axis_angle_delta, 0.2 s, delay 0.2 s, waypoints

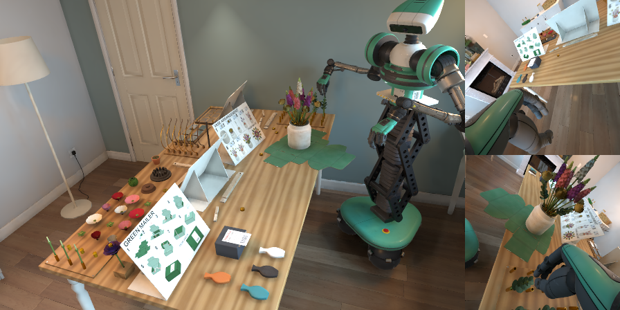R 124 -607 229, 0 -1 -100, 89 46 -1, 0, tips 15 39 125, 24 51 126, 6 56 126, -9 40 66, -21 39 60. L 418 319 325, 0 0 -100, -100 0 0, 28, tips 15 -25 124, 24 -68 126, 6 -69 125, -10 -40 66, -21 -39 60. Base. Camera 1466 1471 1152, -24 -83 -50, -94 32 -9

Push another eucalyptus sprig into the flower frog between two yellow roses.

right position: 0.0 0.0 0.0; rotation: 0.95 -0.32 0.02 0.5; gripper: 4.2; thumb: 0.0 -2.0 0.0; index: 0.0 2.3 0.0; middle: 0.0 1.9 0.0; ring: 0.0 0.0 0.0; little: 0.0 0.0 0.0
left position: 0.0 0.0 0.0; rotation: 0.13 0.21 -0.97 0.1; thumb: 0.0 0.0 0.0; index: 0.0 0.0 0.0; middle: 0.1 0.1 0.0; ring: 0.0 -0.1 0.0; little: 0.0 0.0 0.0
base: 0.0 0.1 0.0
